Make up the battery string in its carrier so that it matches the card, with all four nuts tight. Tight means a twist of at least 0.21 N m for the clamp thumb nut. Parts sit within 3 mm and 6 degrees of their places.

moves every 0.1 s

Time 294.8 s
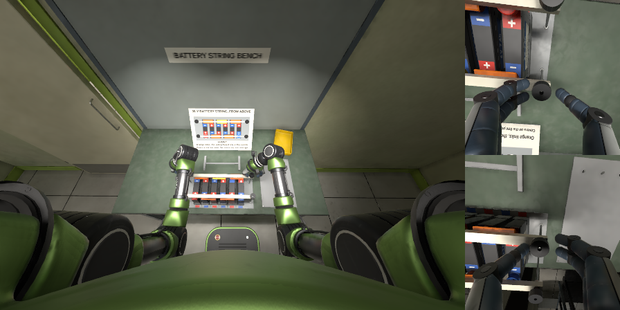C560 R531708336500600499599500515041t500471646i512528647m488528647e556659253 L434708338500600500400500502040t500529646i512472646m488472646e446659251 E500560

R512499517
R517499518
R525500512t500504499
R528500497t500506499
R526500482t500508499
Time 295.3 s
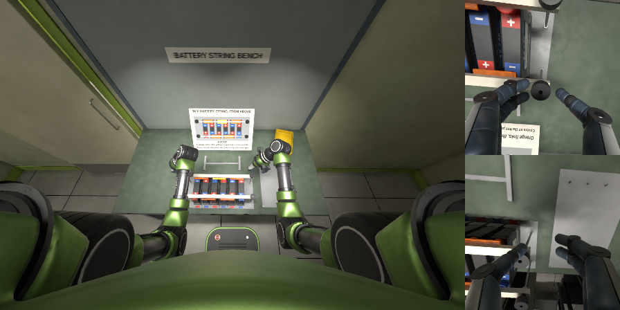C560 R540708341500600500599500514043t500468646i512528647m488528647e557658257 L434708337500600500400500502040t500529646i512472646m488472646e447659250 E500560

R516500467t500508499
R502500459t500504499
R483500468
R469500485t500497500
R464500507t500496501
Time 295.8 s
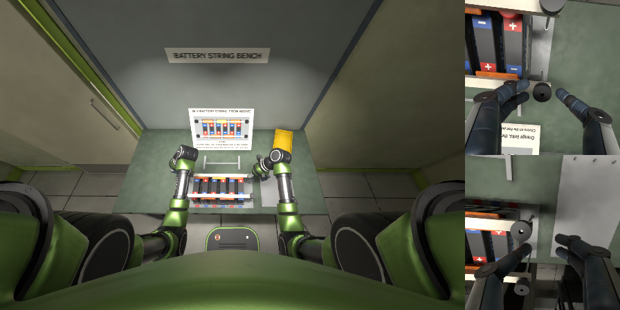C560 R535708331500600500599500515038t500474645i512528647m488528647e556659248 L434708338500600500400500502040t500529646i512472646m488472646e446659253 E500560

R469499520
R481499519
hold
hold
R500499497
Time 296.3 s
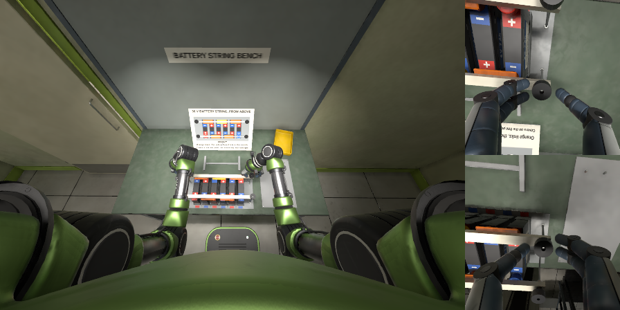C560 R529708335500600499599500515040t500471646i512528647m488528647e555659252 L434708338500600500400500502040t500529646i512472646m488472646e446659251 E500560

hold
hold
hold
hold
hold
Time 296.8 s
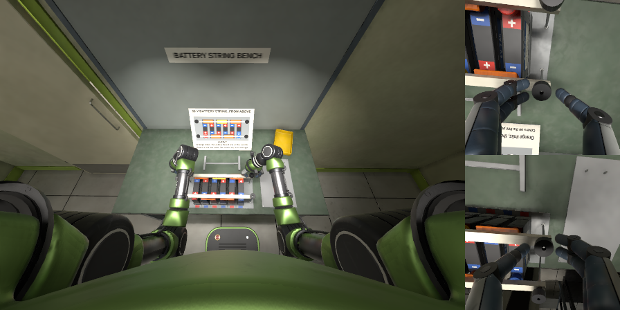C560 R529708335500600499599500515040t500471646i512528647m488528647e555659252 L434708338500600500400500502040t500529646i512472646m488472646e446659251 E500560

Rt500505500i500495500m500495500 L500500499t500495500i500505500m500505500
R500500499501500500500 L500501498
Rt500505500i500495500m500495500 Lt500495500i500505500m500505500
R500499500t500505500i500495500m500495500 L500500499t500495500i500505500m500505500
R500499500t500505500i500495500m500495500 Lt500495500i500505500m500505500
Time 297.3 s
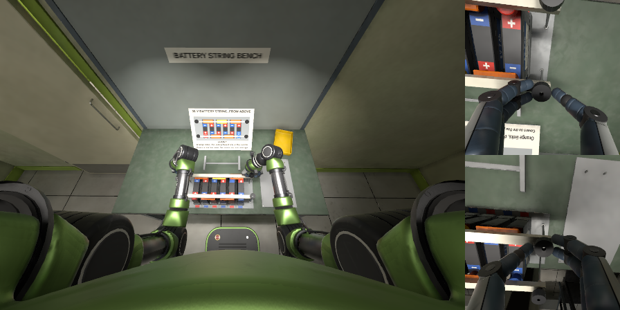C560 R529708336500600500599500515026t500478646i512521647m488521647e555659253 L434709338500600500400500502027t500523646i512478646m488478646e446659251 E500560

R500500500t500505500i500495500m500495500 L500500500t500495500i500505500m500505500
R500501499t500503500i500495500m500499500 L500501499t500495500i500505500m500505500
R500501499500504500500t500502499i500499499m500498499 L500501499500504500500t500500499i500499500m500505500
R500502499500523500500t500509496i500494497m500492497 L500501499500523500500t500492497i500506498m500505498
R500502499500544500500t500517493i500488495m500486495 L500501500500544500500t500484494i500512496m500510496
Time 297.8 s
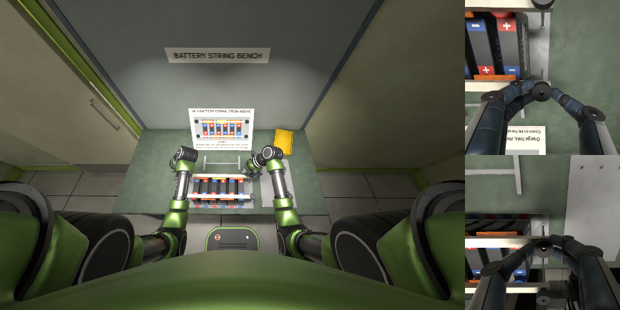C560 R529709336500600500600500500021t500481645i512518646m488520646e555659251 L434709338500600500402500518021t500520645i512480647m488482646e446659250 E500560

R500501499500558500500t500522490i500484494m500482493 L500501499500558500500t500478491i500517494m500514494
R501500499501563500500t500521491i500485495m500483494 L501500499500563500500i500517494m500515494
R501500499501564500500 L501500499501564500500
R501500499501561500500t500520492 L501500499501561500500
R500500499502544501500 L500500499502543500500
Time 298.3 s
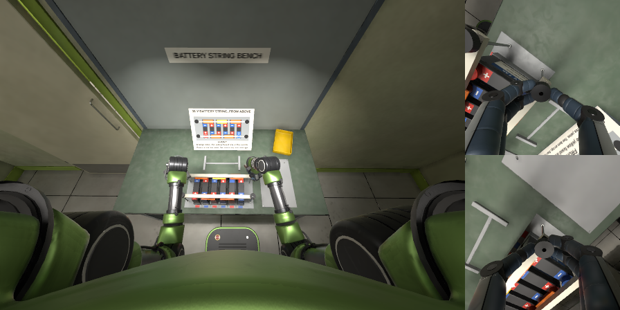C560 R529709336501600499559499419020t500482644i512517646m488520646e557659239 L434709338500600499456501590019t500518645i512481646m488483646e446659238 E500560

R500500499502524501500 L500500499502523500500
L500500499501509500500
R498500498500503500500i500488496m500481494 Lt500483493i500515495m500513496
Lt500481492i500516494m500514495
Lt500480492i500517494m500515495
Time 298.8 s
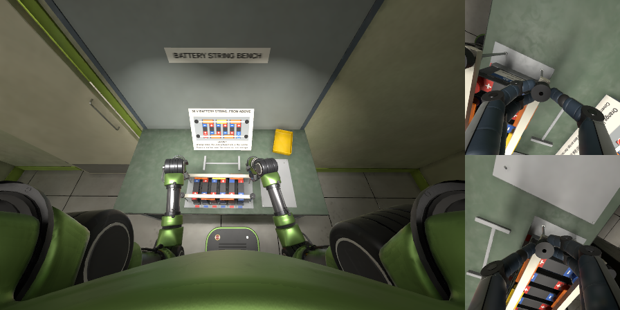C560 R529709337500600500548500412020t500482645i512516646m488521647e558659237 L434709339500600500468500595020t500519645i512481646m488482646e446658236 E500560

R498500498t500519492m500480493
Rt500514495i500491497m500485495 Lt500485494i500513495m500511496
R498499498t500505499i500497499m500495499 L500499499t500495498i500505499m500504499
Rt500499500i500501500m500501500 Lt500501500i500499500m500499500
R498498498t500498500i500502500m500502500 L499498499t500502500i500498500m500498500
R498498498500497500500t500497500i500503500m500503500 L499498499500496500500t500503500i500497500m500497500
R498499497500479500500t500496500i500504500m500503500 L499498499500478500500t500504500i500496500m500496500
R498499497500458500500 L499499499500458500500t500504500i500496500m500495500
R499499498500443500500i500502500m500501500 L499499499500443500500i500498500
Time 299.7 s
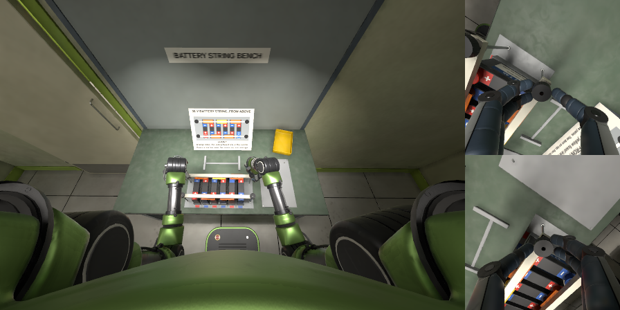C560 R529709336501600500567499425030t500477645i512521646m488525647e557659239 L434709338500600499447501585030t500524645i512476647m488477646e446659238 E500560

R499499500500437501500t500502500i500498500m500495499 L499499499500437500500t500497500i500504500m500503500
R500499500500435501500t500504500i500496500m500494499 L500499500500435501500i500505500
R500499500500437501500m500494500 L500500499500437501500t500496500i500505500
R500499499500455501500t500504500i500501500m500495500 L500500499500455501500t500496500i500505500m500505500
R500500498499476501500t500499500i500499500m500501500 L500500498499476501500t500501500i500501500
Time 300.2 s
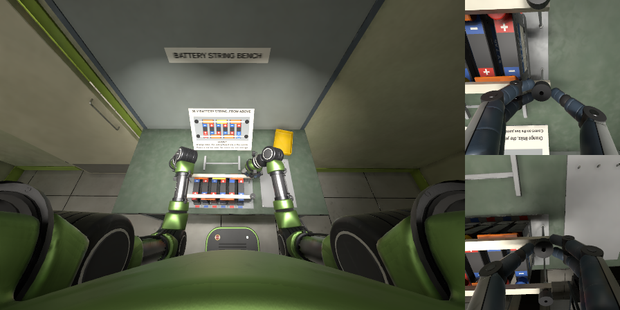C560 R529709336500600501600500508024t500479645i512519647m488521647e555659250 L434709338500600501400500509024t500521645i512479647m488481646e446659249 E500560

Rt500507498i500494498m500494498 L500500498m500505500
R500501498499501500500t500513495i500489497m500489496 L500501498499501500500t500496499i500504499m500502499
R500501499500520499500i500491497m500490497 L500501499500520500500t500488496i500510497m500508497
R500501499500542499500t500513495i500490497m500489497 L500501499500542499500t500483494i500514495m500512495
R500500499500557500500t500514495m500488496 L500500499500557499500t500483493i500515494m500513495
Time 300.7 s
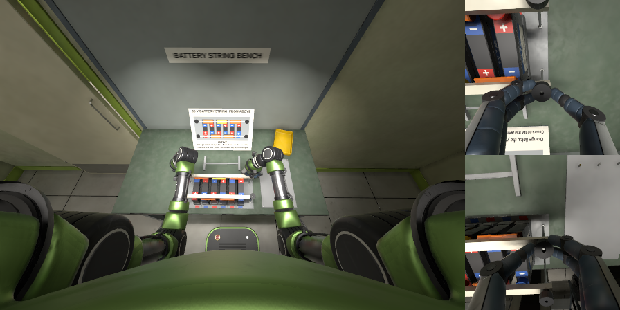C560 R529709336501600500600499494020t500481644i512516646m488520646e556659248 L434709338500600499403500524020t500519644i512481647m488483646e446659248 E500560

R500500498500563500500t500516494i500490497m500486495 L501500499500563500500t500482493i500517494m500514495
R500500497500565500500t500517493i500489496m500483494 L501500499501564500500t500481492i500517494m500515495
R500500498501563501500t500518492i500488495 L501499499501562500500
R498499497501546501500i500491496m500482493 L500499499502546500500m500514495
R497499496501526501500i500494498m500480493 L499499499502526500500
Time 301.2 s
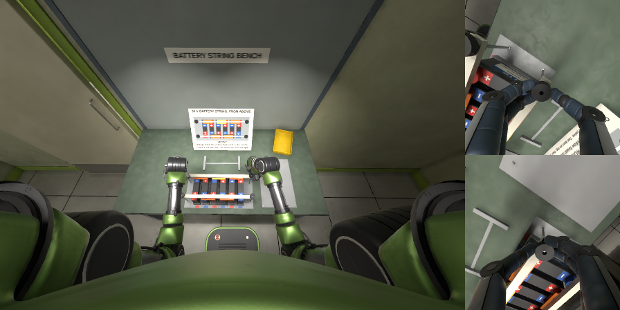C560 R529709337501600500556499417017t500483644i512510644m488522647e557659238 L434709338500600498460501592019t500519644i512481647m488484646e446658236 E500560

R496499496501511501500t500518493i500496499m500478492
Li500519492m500512495
R495499496
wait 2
Ri500498499m500477491 L497499499t500490497i500511497m500506498
L497498499t500499500i500501500m500501500
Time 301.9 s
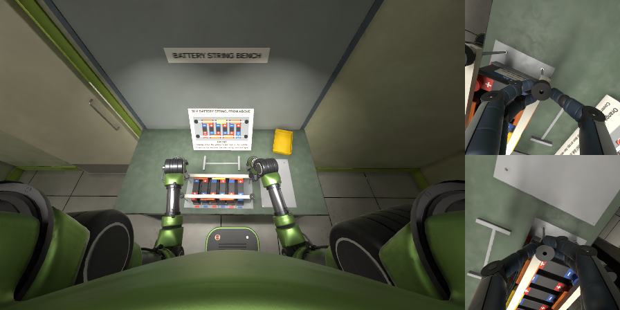C560 R529709337500600501548500412015t500484644i512509644m488522647e557659237 L434709338500600499468500595019t500519644i512480647m488485646e445658235 E500560

Lt500501500i500499500m500499500
L497498499500497500500t500502500i500498500m500498500
L497498498500479500500t500503500i500497500m500497500
L497498498500458500500t500503500m500497500
L497499498500443500500m500498499
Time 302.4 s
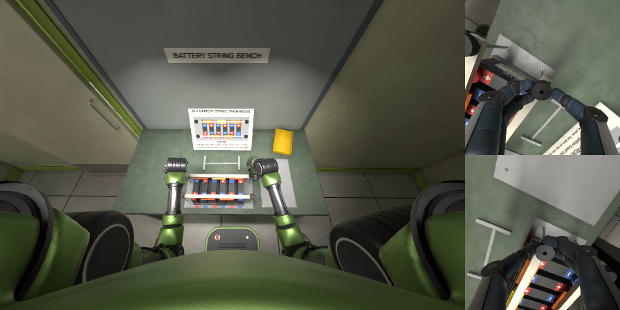C560 R529709337500600501548500412016t500484644i512510644m488522647e557659237 L434709338500600499448501585027t500523645i512476647m488481646e445659237 E500560

L497500499501437500500t500498501i500505500m500503501
L498500499501435501500t500497501i500506500m500504501
L498499498500436501500i500506500
L498499498499454501500t500501500i500506500m500506500
L498500498499476500500i500501499m500506499
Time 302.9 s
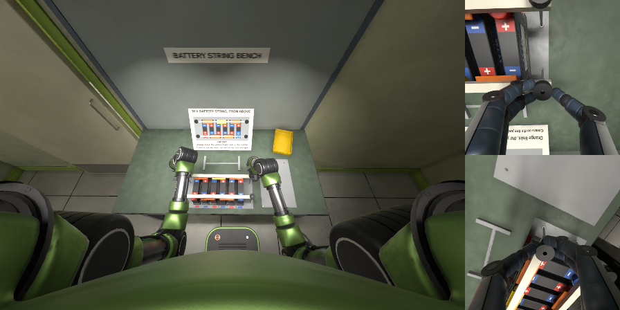C560 R529709336500600500548500412015t500484644i512510644m488522647e557659236 L433708338500600500400500508023t500523646i512481648m488484647e445659249 E500560

Rt500516493m500476490 L498501498t500495498i500504498m500503498
L498501498500502500500t500485495i500509496m500508496
L498501498500520500500t500482493i500512496m500511495
Ri500499500 L498501499500542500500t500483494m500512495
L499500499500557499500t500483494i500513496m500512496
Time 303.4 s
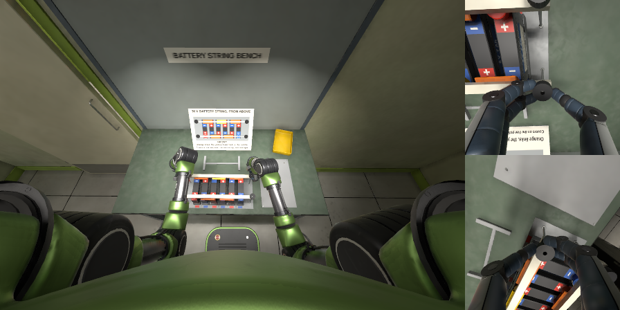C560 R529709336500600501548500412016t500484644i512510644m488522646e557659236 L433709338500600500403500523019t500520645i512481647m488486646e445659247 E500560

L499500498500563500500t500482493i500516494m500512495
L499500497500565500500t500480492i500520492
L498500496501563500500i500522491
L496499496502546500500i500523491m500505498
L495499496502526500500i500524491m500502500
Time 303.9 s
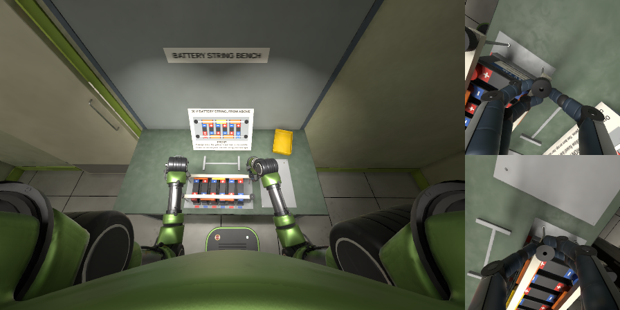C560 R529709336500600500548500412015t500484644i512510645m488522646e557659236 L434709338500600499459501591012t500516644i512478647m488495643e445658236 E500560

Lt500484493i500526489
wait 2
Lt500487495i500522492m500499500
Rm500475490 L493498496t500495498i500509498
Lt500501500i500499500
L493497496500498501500t500502500i500498500m500498500
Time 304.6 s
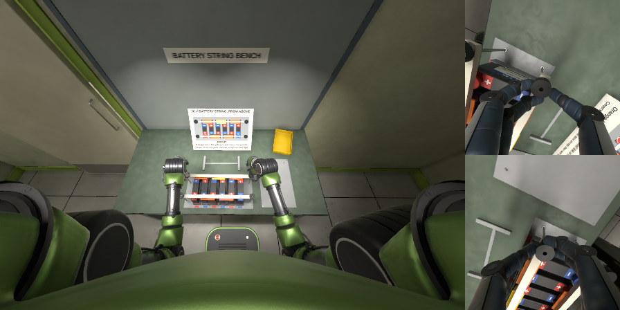C560 R529709336500600500548500412015t500484644i512510645m488522646e556659236 L434709338501600500467501594014t500518644i512477648m488496643e445658235 E500560

L493498496500480501500t500503500i500497500m500496500
L493498495500459501500t500504500i500497500m500495500
L493498495500443500500t500508501i500497500m500482502
L493498495500437501500t500504502i500506499m500493504
L494498495500435501500t500503501i500508499m500498503
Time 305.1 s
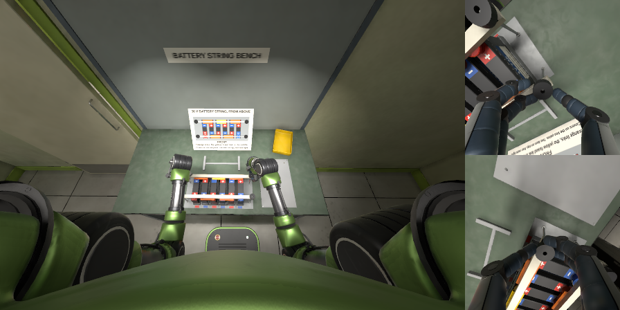C560 R529709336500600501548500412016t500484644i512510645m488522646e557659236 L433709337501600499419501559029t500525645i512474648m488484646e444659240 E500560

L496499497500436501500m500498501
Rt500517493i500492496m500481494 L497500499500454501500t500501500i500506499
R494499496 L497501500i500506500
L498501499499493500500i500502500
L498501498500501500500t500493498i500505498m500507498
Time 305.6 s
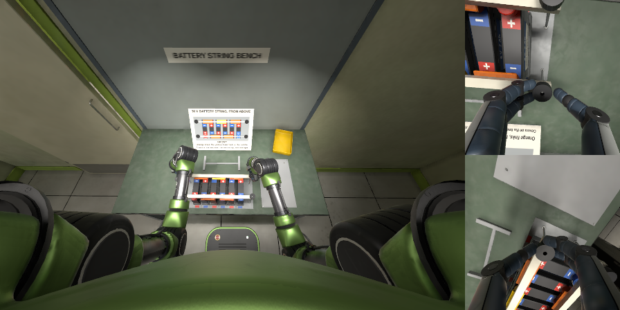C560 R529709336500600501548500412015t500484644i512509644m488523647e557659236 L433709337500600500400500503027t500526645i512482647m488482647e445659250 E500560

L498501499500520499500t500485495i500511496m500513496
L498501499500541499500t500479492i500516493m500518493
L498500499500557500500t500482493
L498500499500563500500t500482493i500517493m500515494
L498500497501565500500i500519493m500511496
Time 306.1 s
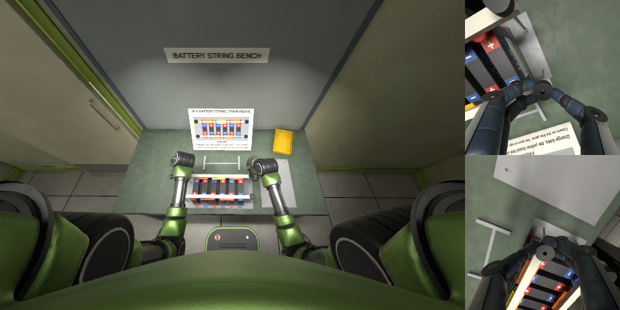C560 R529709336500600500548500412015t500484644i512509644m488523647e557659236 L434709338501600499419501558018t500520644i512481646m488489645e445659241 E500560

L497499497501563500500i500520492
L495499496502546501500i500523491m500506497
L494499497502526501500t500484494i500524491m500503499
Ri500494497m500480493 Li500521493m500507497
hold
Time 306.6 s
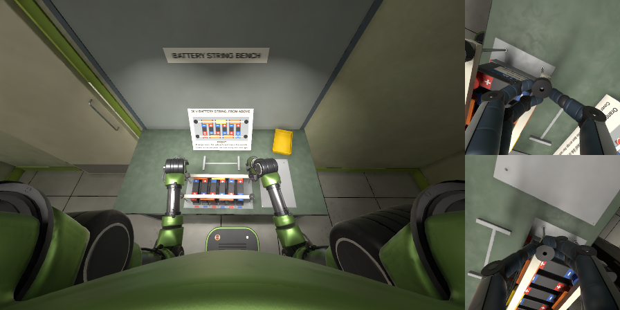C560 R528709336500600501548501412015t500484644i512509644m488523647e556659236 L434709338500600500467500594013t500517643i512479647m488495644e445658235 E500560

hold
Rt500514494i500496498m500484495 L493499497500501500500t500488495i500518494
Rt500505498i500498499m500494498 Lt500495498i500507498m500502499
Rt500499500i500501500m500501500 Lt500501500i500499500m500499500
Rt500498500i500502500m500502500 Lt500502500i500499500m500498500
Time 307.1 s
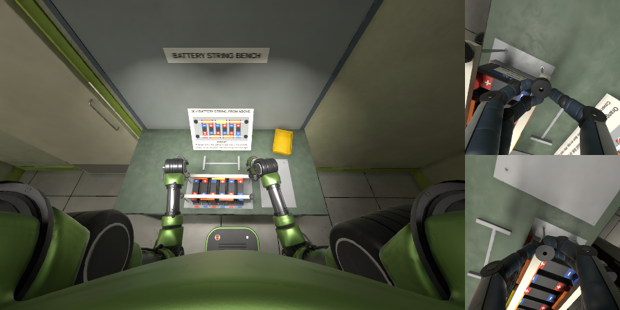C560 R529709336500600501548500412018t500482644i512510644m488524647e556659236 L434709338500600500468500595016t500518643i512476648m488495644e445658235 E500560

Rt500497500i500503500m500503500 Lt500503500i500498500m500496500
Rt500496500i500504500m500504500 Lt500504500i500497500m500496500
Rt500491501i500516502m500506500 Lt500510501i500494499m500481501
Ri500521502m500503500 Lt500508502i500496499m500476502
Rt500494501i500522502m500500499 Lt500505502i500498499m500475501
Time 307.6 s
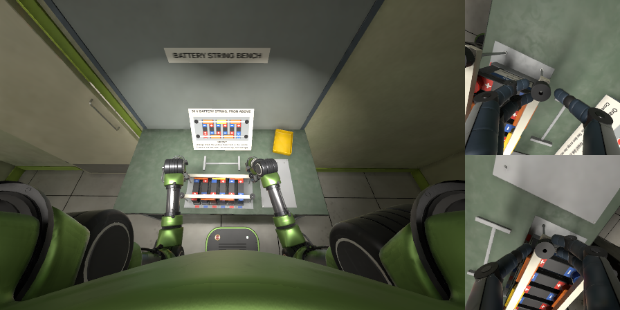C560 R528709336500600500548500412038t500473645i512526646m488530647e558659236 L433709338500600500468500595037t500528644i512471647m488475646e446658235 E500560

Ri500511501m500498500 Lm500486501
R500499500i500501501m500499500 L500498499i500501500m500499501
R502491501i500496500 L502490500m500504501
R502482500500499500500 L502480500t500501500m500505500
R499474495500494500500 L501473500m500503500
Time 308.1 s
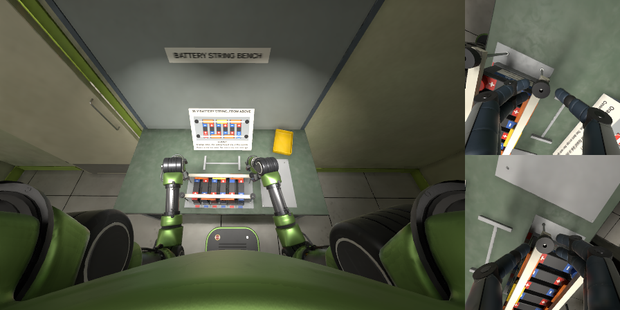C560 R529706336500600500548500412040t500472645i512529646m488528647e558659237 L434706338500600500468500595040t500529645i512472647m488470647e446658236 E500560

R496472489500487500500 L500474499
R493478478500474500500 L499482498
R491487468500461500500 L499491498
R493496459500451500500
R496500453500447500500
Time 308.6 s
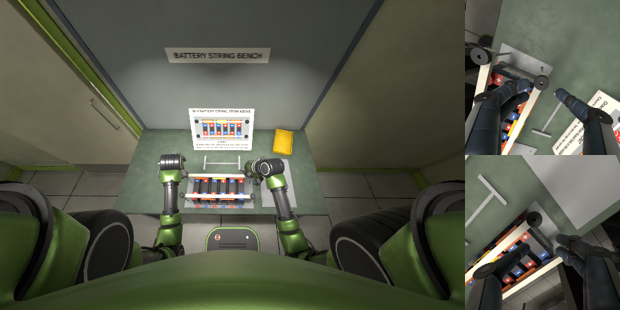C560 R526698324501600501585500448040t500472645i512529646m488528647e559658233 L434699338500600500468500595040t500529645i512472647m488472646e447659237 E500560

R501502450499446500500
R504503451499449500500
R506506460499458501500
R506509470499470501500
R504514483499483500500
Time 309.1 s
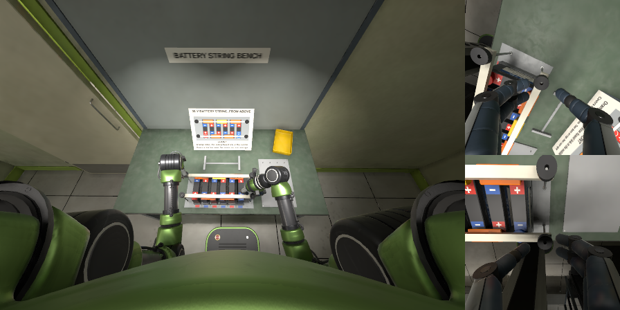C560 R527701307500600501599500511040t500472645i512529646m488528647e560657224 L434699339500600500468500595040t500529645i512472647m488472646e446659237 E500560

R502517492
R501518497
R501516499
R501511499500500500500
R500506499
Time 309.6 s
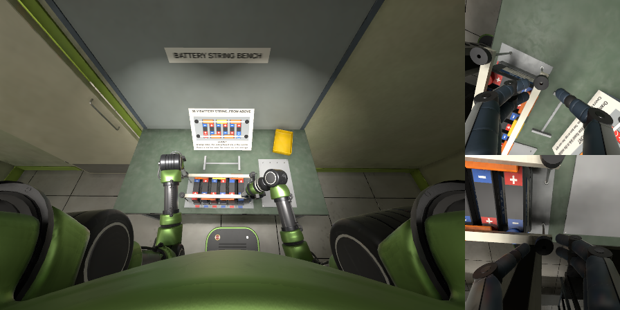C560 R528708306500600500599500515040t500472645i512529646m488528647e560656223 L434699339500600500468500595040t500529645i512472647m488472646e446659237 E500560

R500502499
hold
R500500499
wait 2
R501501499t500504500i500496500m500495500
hold
Rt500504500i500496500m500495500
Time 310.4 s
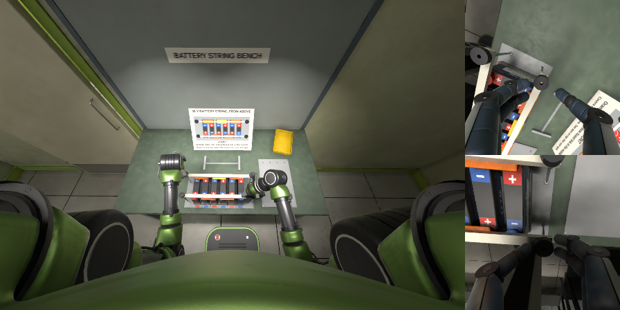C560 R528709306500600500599500515033t500475645i512526646m488524647e560656223 L434699339500600500468500595040t500529645i512472647m488472646e446659237 E500560

Rt500504500i500496500m500495500
Rt500504500i500496500m500495500
R500500499t500504500i500496500m500495500
R500501499t500504500i500496500m500495500
R500501499500503500500t500504500i500496500m500500499
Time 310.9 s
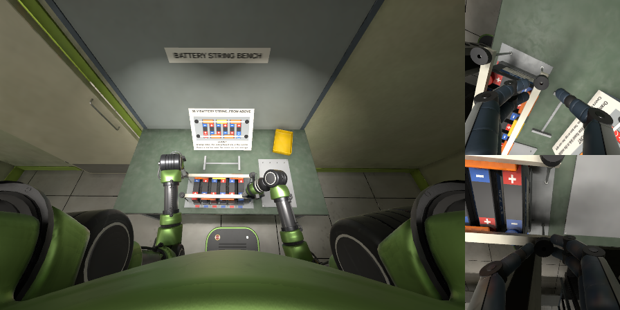C560 R528709306500600500599500514024t500480645i512521646m488520647e560656223 L434699339500600500468500595040t500529645i512472647m488472646e446659237 E500560

R500501499500518500500t500499500i500499500
R500501500500536500500t500507498i500495499m500493498
R500501500500549500500t500514494i500490496m500486496
R500500500501554500500t500520491i500486494m500482494
R501499499501555500500t500520491i500487495m500481494
